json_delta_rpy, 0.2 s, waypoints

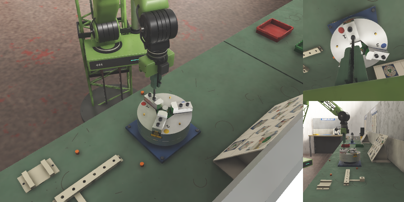R 734 98 195, 0 0 -100, -38 92 0, 5. Base. Camera 1393 -103 838, -67 19 -72, 25 97 2

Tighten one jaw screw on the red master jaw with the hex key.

{"arm": {"position": {"x": 0.2, "y": 0.5, "z": 1.9}, "rotation": {"roll": 0.0, "pitch": 0.0, "yaw": 14.2}, "grip": 0.00}, "base": {"forward": 0.1, "left": -0.1, "turn_left": 0.0}}
